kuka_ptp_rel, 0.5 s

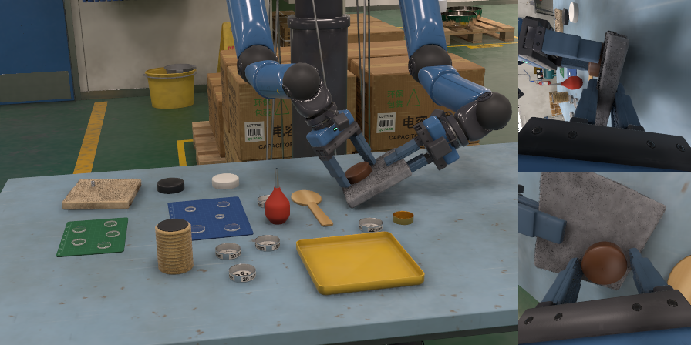R joints -20 26 76 29 -92 168, 553 68 853, -3 50 -86, 56 -70 -43, 69. L joints 14 23 68 60 -100 -5, 570 144 866, 5 -86 -50, -3 50 -87, 23. Torso joints 667. Base. Camera 2040 -29 1372, -94 -7 -33, -6 100 -3

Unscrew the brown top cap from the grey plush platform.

R: PTP_REL {A1 -0.07, A2 0.08, A3 -0.13, A4 -0.19, A5 -0.05, A6 -11.91}
R: GRIP(49.2)
L: PTP_REL {A1 0.00, A2 0.05, A3 -0.11, A4 -0.01, A5 0.02, A6 -0.03}
L: GRIP(0.0)
